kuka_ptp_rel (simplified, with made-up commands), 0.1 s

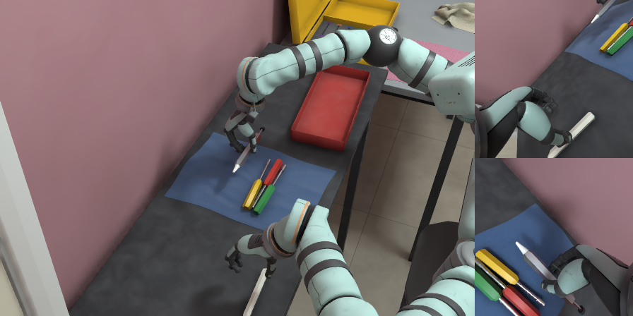R joints 127 35 -101 60 138 -90 76, 638 -34 70, -43 1 -90, 90 -1 -43, 14, tips 13 26 105, 18 52 106, 3 52 105. L joints 122 98 -97 133 94 -76 91, 498 270 61, -3 -1 -100, -100 -4 3, 46, tips 12 -10 105, 18 -68 105, 3 -69 106. Torso joints 117. Base. Camera 256 923 978, 29 -68 -67, -92 -40 1

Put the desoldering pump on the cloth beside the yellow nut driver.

R: PTP_REL {A1 -0.74, A2 -1.22, A3 -0.30, A4 -0.50, A5 0.15, A6 0.51, A7 0.31}
R: GRIP(0.0)
L: PTP_REL {A1 -0.08, A2 0.32, A3 -0.02, A4 0.48, A5 -0.49, A6 0.03, A7 0.14}
